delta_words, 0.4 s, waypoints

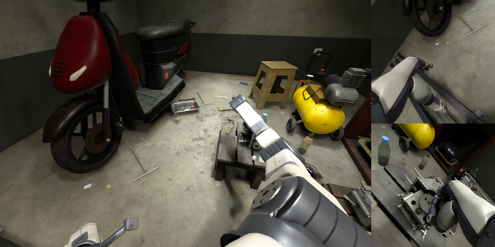R 372 549 691, 7 100 5, 99 -7 8, 0, tips 18 35 106, 19 55 108, 7 45 64, -10 42 57, -22 41 52. L -238 541 144, 0 100 0, 69 0 -72, 96, tips 15 12 123, 21 -106 124, 4 -106 125, -13 -107 122, -28 -104 102. Base. Camera 888, 0 59 81, 100 0 0

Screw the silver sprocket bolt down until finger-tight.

R right 2 away 2 tipnear 3 ccw 40 tipright 2 open 5t500496501i500503500m500500501r500500499l500500500 L right 0 B500500500
